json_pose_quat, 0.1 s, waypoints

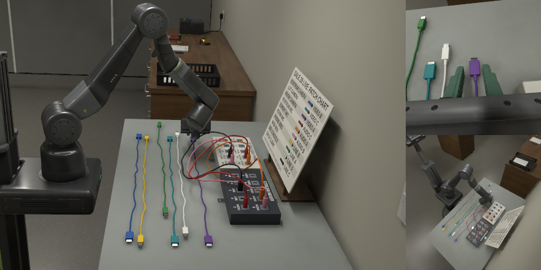R 512 290 909, 0 79 -61, 100 0 0, 29. Base. Camera 369 -1478 1664, 9 91 -39, 100 -8 6
{"arm": {"position": [0.512, 0.290, 0.909], "rotation": [0.312, -0.634, -0.636, -0.310], "gripper": 0.029}, "base": [0.000, 0.000, 0.000]}

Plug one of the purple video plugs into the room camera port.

{"arm": {"position": [0.512, 0.295, 0.901], "rotation": [0.309, -0.636, -0.637, -0.308]}, "base": [0.000, 0.000, 0.001]}
